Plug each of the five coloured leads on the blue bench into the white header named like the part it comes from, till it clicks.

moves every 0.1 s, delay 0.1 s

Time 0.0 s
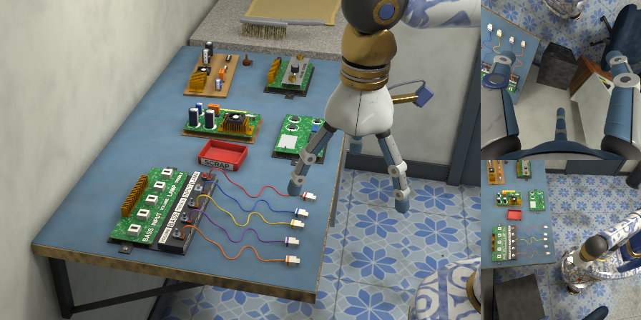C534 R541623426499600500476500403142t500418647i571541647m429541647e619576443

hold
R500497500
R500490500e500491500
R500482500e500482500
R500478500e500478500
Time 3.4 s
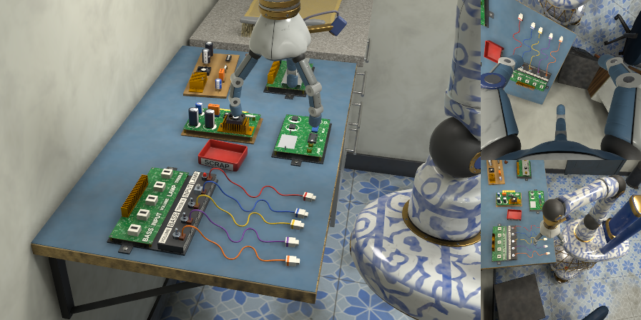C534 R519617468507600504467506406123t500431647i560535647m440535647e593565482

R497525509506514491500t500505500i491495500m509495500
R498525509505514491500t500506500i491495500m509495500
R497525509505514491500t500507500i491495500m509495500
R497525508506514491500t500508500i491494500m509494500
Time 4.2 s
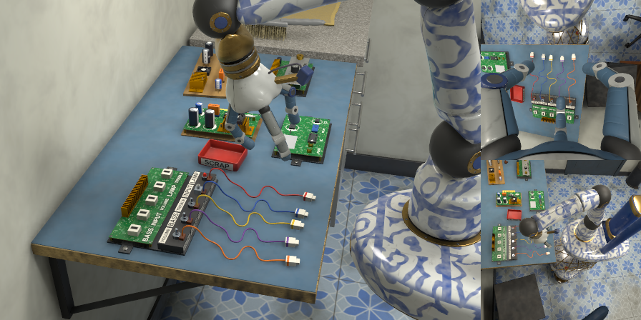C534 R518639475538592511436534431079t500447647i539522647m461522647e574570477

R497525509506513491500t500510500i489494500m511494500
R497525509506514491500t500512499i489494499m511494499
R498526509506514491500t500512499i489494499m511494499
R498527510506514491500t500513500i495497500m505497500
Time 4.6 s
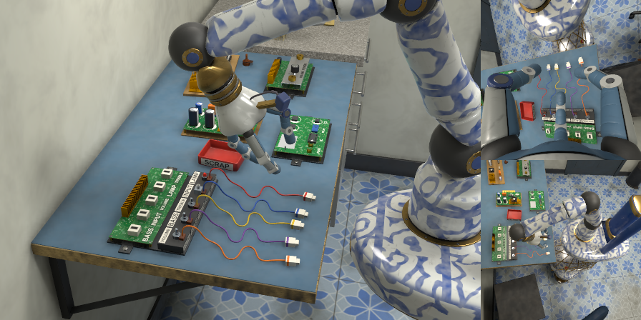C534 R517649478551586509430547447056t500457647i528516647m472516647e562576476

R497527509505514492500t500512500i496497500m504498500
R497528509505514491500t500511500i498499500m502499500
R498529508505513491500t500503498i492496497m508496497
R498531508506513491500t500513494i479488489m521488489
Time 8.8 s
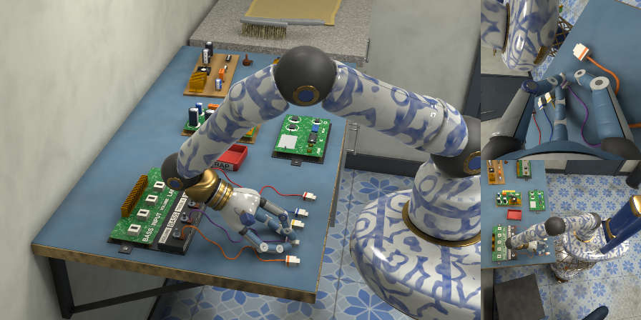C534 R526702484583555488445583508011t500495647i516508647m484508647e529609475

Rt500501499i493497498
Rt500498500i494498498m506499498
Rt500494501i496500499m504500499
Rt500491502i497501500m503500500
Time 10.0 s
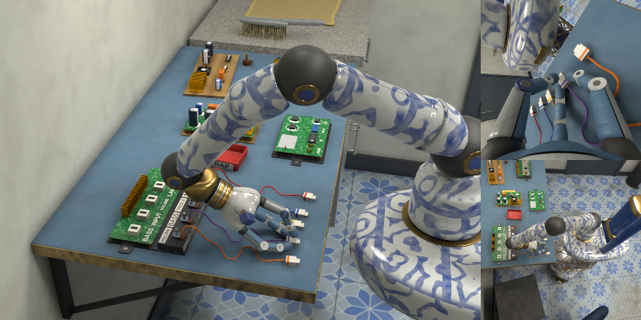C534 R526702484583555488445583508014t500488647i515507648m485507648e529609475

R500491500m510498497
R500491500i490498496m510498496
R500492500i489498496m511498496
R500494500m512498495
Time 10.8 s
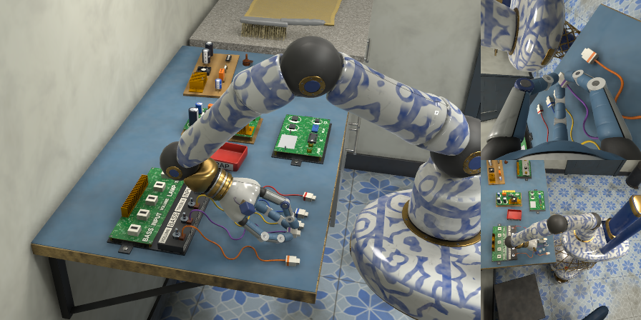C534 R526696484583555488445583508014t500488647i515507648m485507648e531606475

Ri485498493m515498493
Ri485498493
R500498500i484498493m516498493
R499492500m517498492
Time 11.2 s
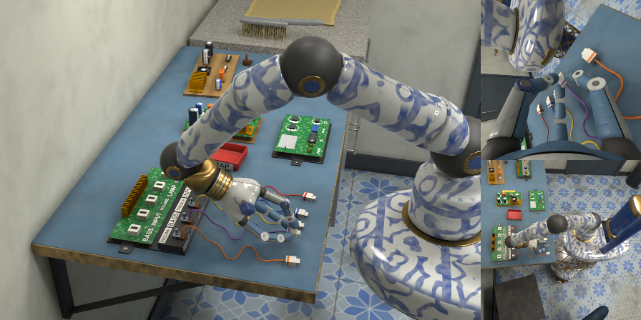C534 R526696484583555488445583508013t500488647i514507648m486507648e531606475

R496487500498499502500i483498492
R490485500496496505500
R485485501494493508500i482497491m518497491e508488498
R481486502493491511500i481497491m519497491
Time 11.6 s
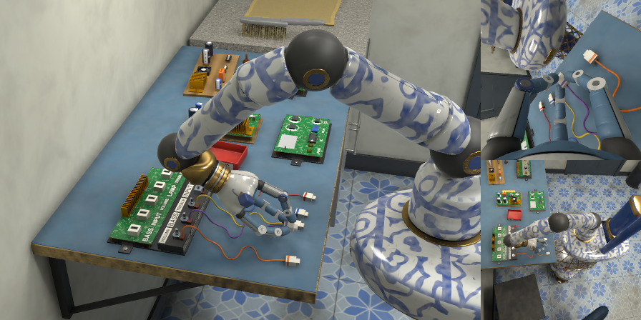C534 R525692484581557488443582505013t500488647i514507648m486507648e533602475

R479487502492490512500
R478488502491490512500i480497491m520498490
R478489502491490512500
R478491502492490512500i479497490m521497490
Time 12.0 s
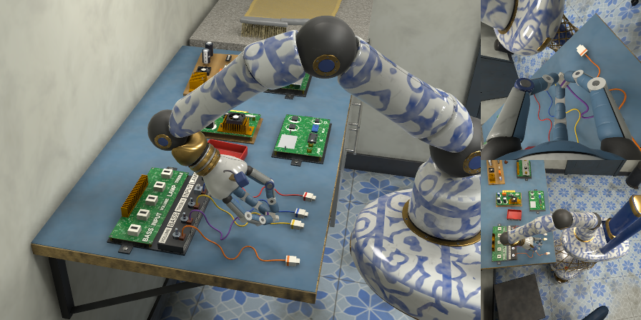C534 R515686485571570492430570485013t500488647i514506648m486506648e536597476

R477493502492490512500m521497490
R476494503492490512500i478497489m522497489
R476495503492490513500i477497489
R477495503491490512500m523497489
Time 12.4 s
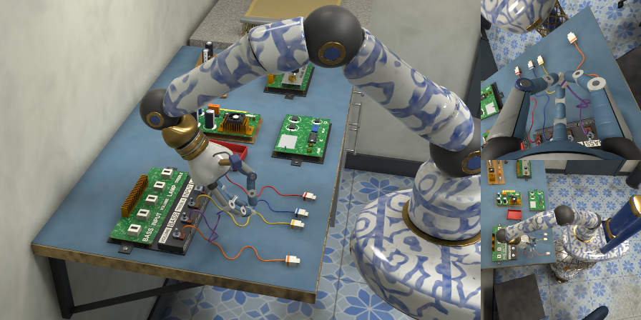C534 R504683486558581493422553466013t500488647i514506648m486506647e538594479

R476496503491490512500i476497488m523497488
R476498503492490513500m524497488
R476498503492490513500i475497488
R476497502491490512500i475497487m525497487
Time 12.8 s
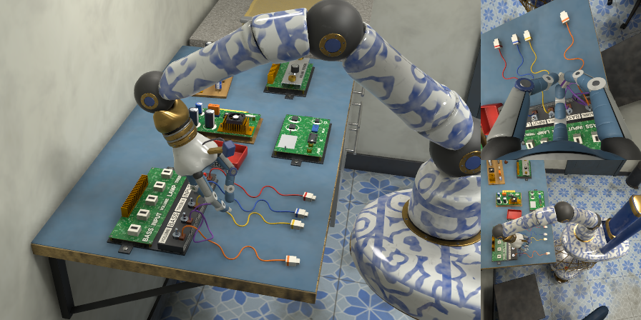C534 R494682488545589490421535450013t500488647i514507648m486506647e539593483

R476498503491491512500i474497487
R476498503492491512500m526497487
R476498503492490513500i473497486
R476499503491490513500m527497486
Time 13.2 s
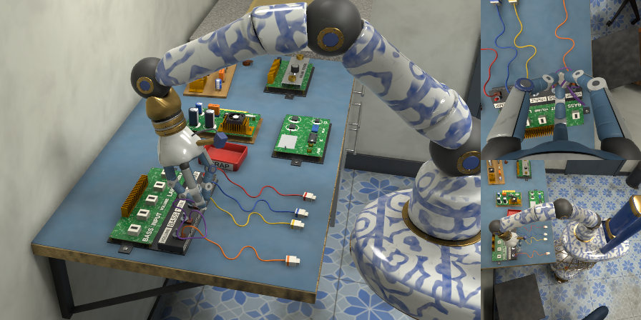C534 R483681489530594484425513435013t500488647i514507648m486506647e539593487

R476498504491490513500i472496485
R476498503492490512500m528497486
R476498503492490512500i471496485m528497485
R475499504491491513500i471496484m529496485
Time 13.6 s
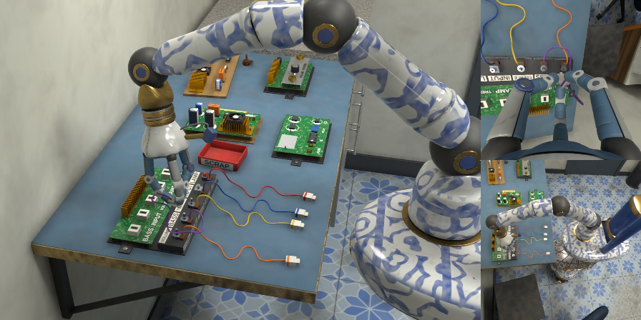C534 R471680490514596475438489423013t500488647i514507648m486507647e538595493

R476499504491491513500m529496484
R477501503491490513500i470496484m530496484
R478503503492490513500i470496483
R481507503492490512500i469496483m530496483
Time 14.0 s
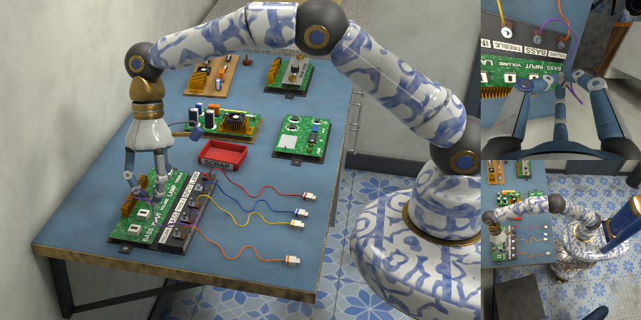C534 R459680491501593463454468417013t500488647i514507648m486507647e536599500

R483511502491491512500i469496482m531496483
R487516502492492511500e495514513
R492519502494493509500i468495482m532496482
R496519500496496506500i468495481m532495482
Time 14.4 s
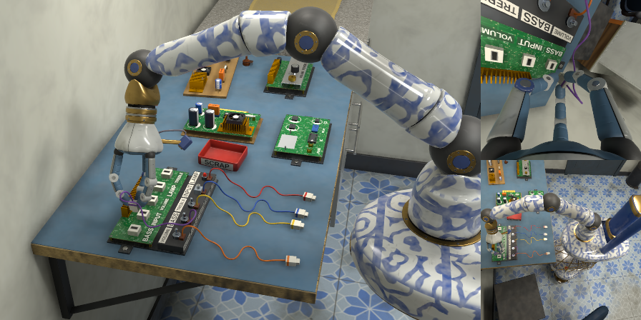C534 R452684492491587452474451417013t500488647i514507647m486507647e533606506

R498516500498498503500i467495481
R500508500i467495480m533495481
hold
R501500500i466495480m534495480
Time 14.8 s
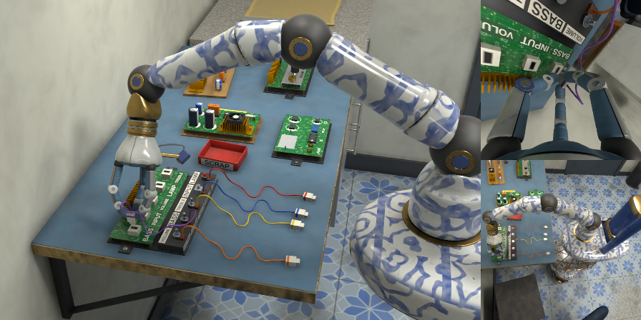C534 R450691492489585448480447418013t500488647i514507647m486507647e532610509

Ri466495479
R500499500i465495479
Rm535495479
R501502500i465495478
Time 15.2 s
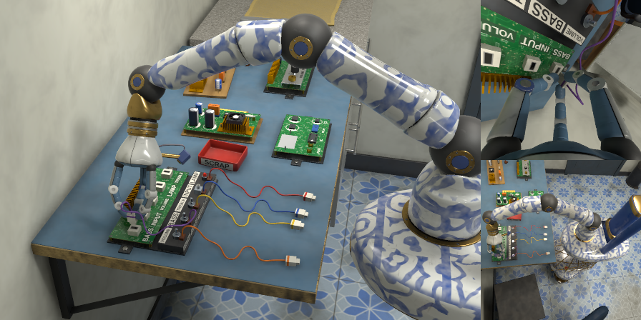C534 R450691492489585448480447418013t500488647i514507647m486507647e532609509

R502506500498500500500i464495478
R502507500i464494477m536494478
R501505501
R501503500i463494477m537494477
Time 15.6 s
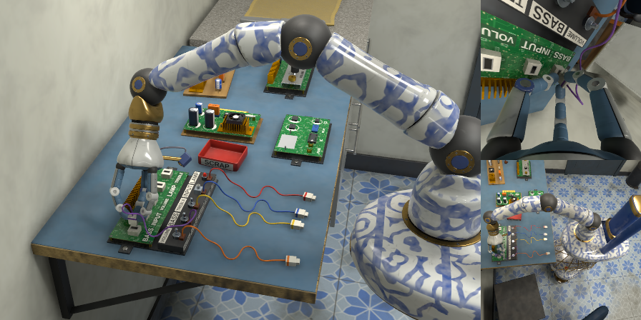C534 R451692492489584447480446419013t500488647i514507647m486507647e532610510

R500503500i463494476
R500504500
R500505500i462494475m537494476
R500505499m538494476
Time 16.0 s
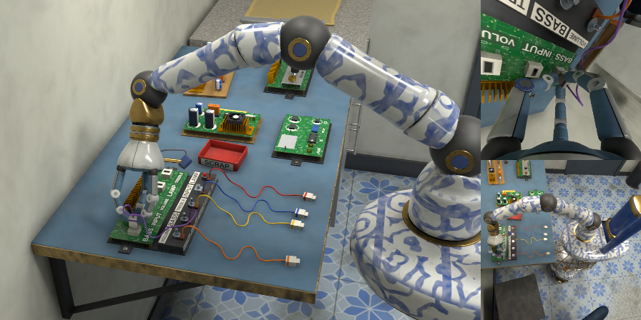C534 R451694492489584447480445419013t500488647i514507647m487507647e532611510

R500506499
R500507499i462493474m538493475
R500508498
hold
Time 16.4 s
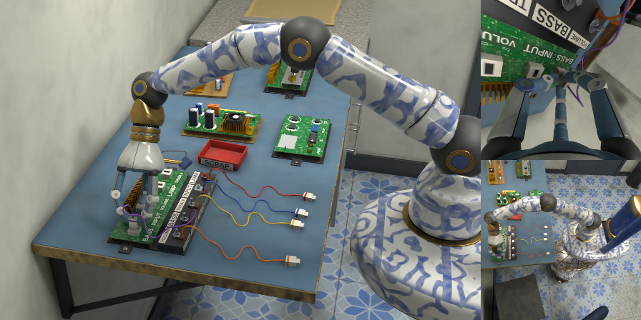C534 R451694492488584446480445419013t500488647i513508647m487508647e531611510

hold
R500508499i462492475
R501508499
R501508499m539493474
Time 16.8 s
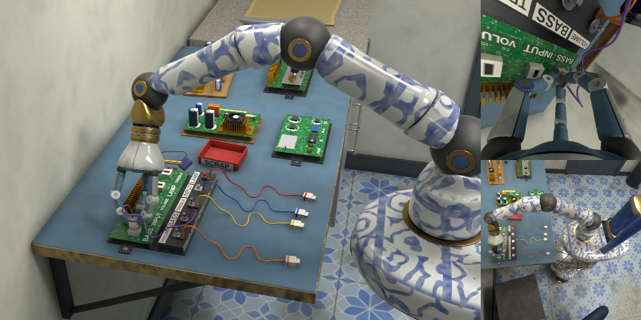C534 R451695492488583446481445419013t500488647i513508647m486508647e531611510

R500508498
R500509496m539492474
R500509494i463491475
hold
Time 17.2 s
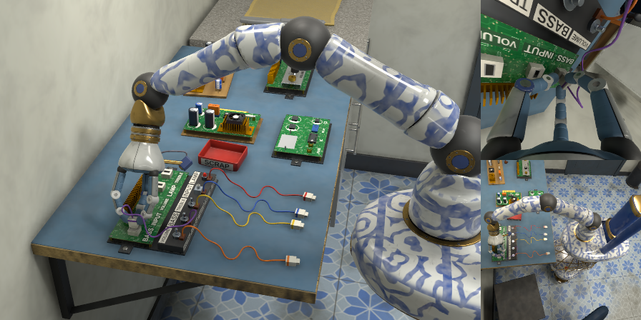C534 R451695492488583446481445419013t500488647i513509647m486508648e531611510

R500509496
R501509498
R501510500i464491476m540492473
R501510500m540492473
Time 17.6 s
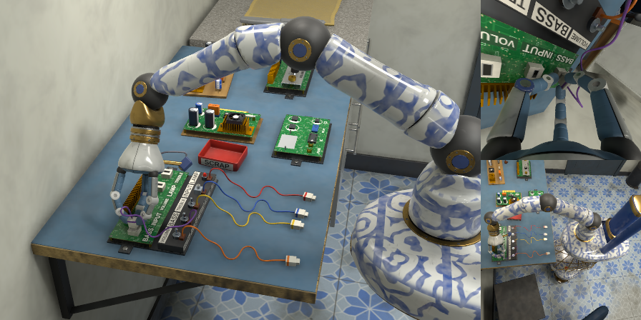C534 R451695492488583446480445419013t500488647i512508647m486508648e531611510

hold
R500509495
R500509494i464490477m540492473
R500509494
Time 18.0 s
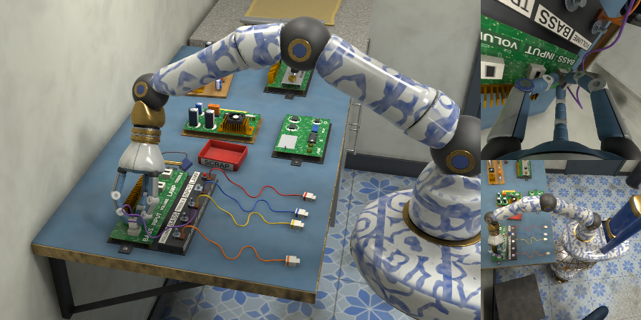C534 R451695492488583446481445419013t500488647i512508647m486508647e531612510

hold
R501507498
R501507499i463492477
Ri463492477m539493474
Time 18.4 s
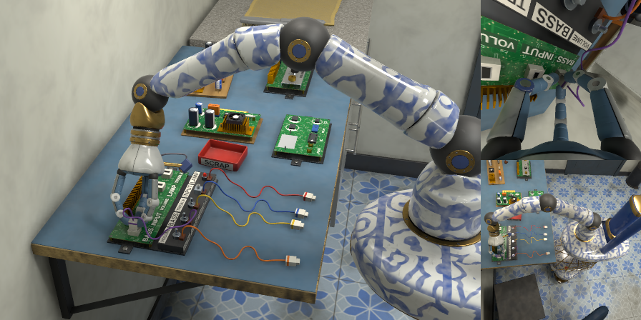C534 R451696492488583446480445419013t500488647i513507647m487507647e531612510

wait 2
R500505499t500505500i487498495m513498495
R500503500i495499499m504499499
R500501500t500505500i497499499m502499499
R500499500t500495500i497500499m502499499
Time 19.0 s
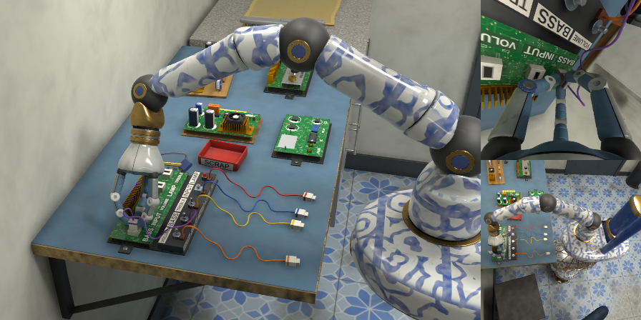C534 R451696492488584446480445419012t500492647i515508648m485508647e531612510

Rt500488500i502503498m498502499
R500499500t500486500i504504498m496504499
Ri504505498m496504499
hold
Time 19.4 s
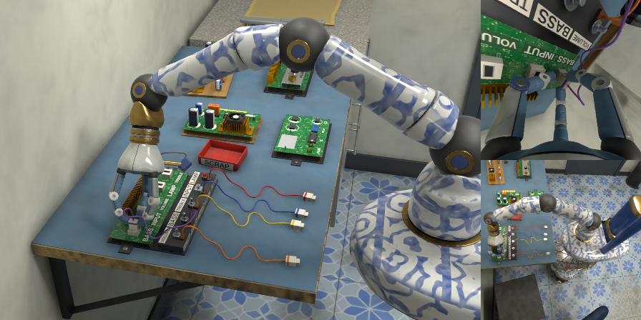C534 R451695492489584447480445419023t500481647i517510646m483510647e531612510

Ri501501500m499500500
Rt500497500i500499501
R500499501
R500497501t500496501
R500495502
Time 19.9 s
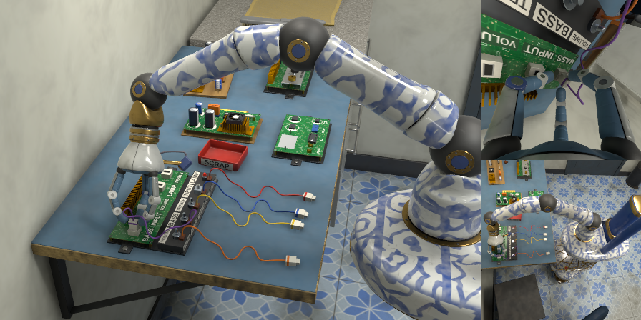C534 R451695492489584447480446419028t500479646i519511647m481511646e531611510

R501494502
R501494502t500501500
R500495502
R500497501
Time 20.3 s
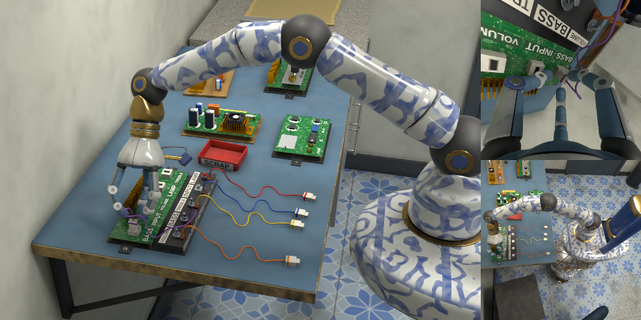C534 R451693493488584447480446419029t500476647i519511647m481511646e532610510

hold
hold
R501493502500501500500
R502485505501502499500
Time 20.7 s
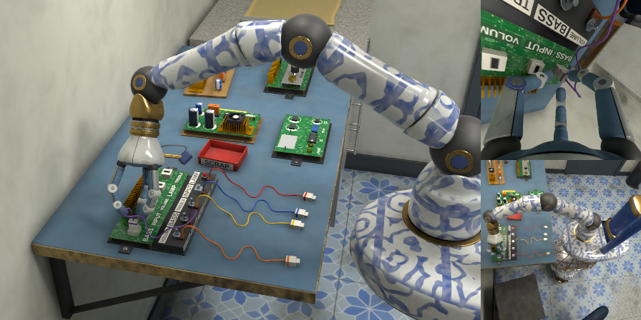C534 R451692493489584447480446419028t500478647i519511647m481511646e532610510

R504476508503504496500
R506470508505506492500
R510471506506508489500
R513477503507509488500
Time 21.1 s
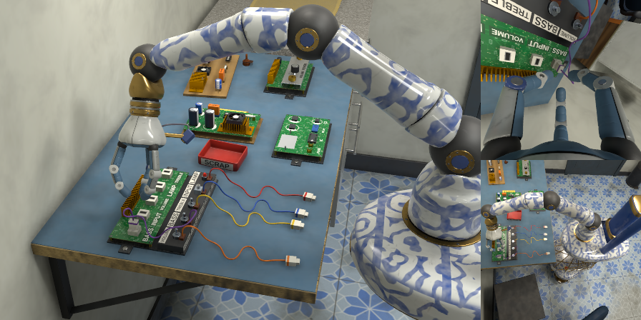C534 R453682496491587451472450418028t500478647i519511647m481511646e534605508

R516484503508510487500
R519489504508510487500
R522494504508510487500
R524498504508510487500
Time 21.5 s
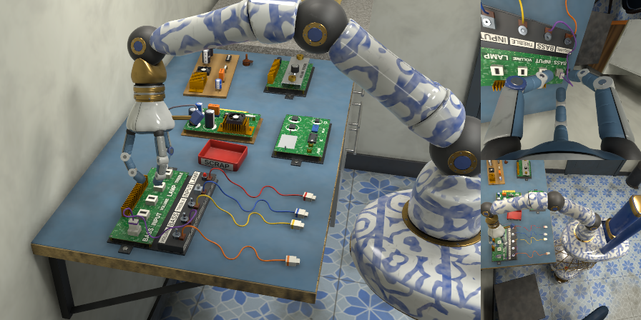C534 R460675498501592462451467419028t500478647i519511647m481511646e537599503

R525500504508510487500
R525501504508510487500
R525501504508510487500
R526501504508510487500
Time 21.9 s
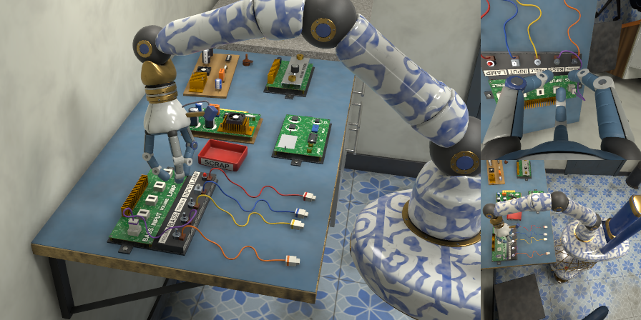C534 R473675500515595473432490427028t500478647i519511647m481511646e539595498

R526501505508510487500e502495488
R526501504508510487500
R525501504508510487500
R525501505508510487500
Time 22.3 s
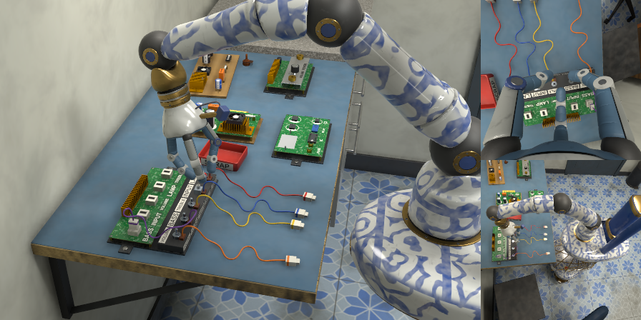C534 R485675503530593480422512439028t500478647i519511647m481511646e540592494

R526502505508510486500
R525502505508510487500
R524503504508510487500
R523505504508510487500
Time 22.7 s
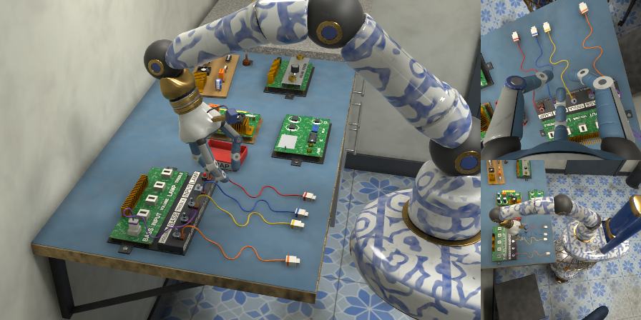C534 R497676505545588485418534455028t500478647i519511647m481511646e541592491

R523508504508510487500
R521509505508510487500
R521511505508510487500
R519513505508510487500
